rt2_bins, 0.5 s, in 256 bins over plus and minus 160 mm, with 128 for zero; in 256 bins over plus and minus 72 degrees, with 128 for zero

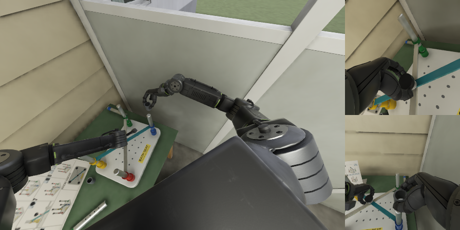R 518 -110 363, -18 59 -78, 96 29 0, 27, tips 13 17 104, 19 55 106, 5 57 105, -8 36 47, -18 35 43. L 494 92 194, 0 0 -100, -94 -34 0, 39, tips 12 -10 104, 20 -62 105, 5 -61 105, -9 -34 55, -18 -32 50. Base. Camera 117 -36 833, 49 -28 -82, -49 -87 0

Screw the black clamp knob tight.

0 128 128 128 128 128 128 218 128 128 128 128 128 128 128 128 128 128 128 128 128 128 128 128 128 128 128 128 33 197 129 111 124 127 138 126 128 137 126 128 128 125 129 127 126 128 128 128
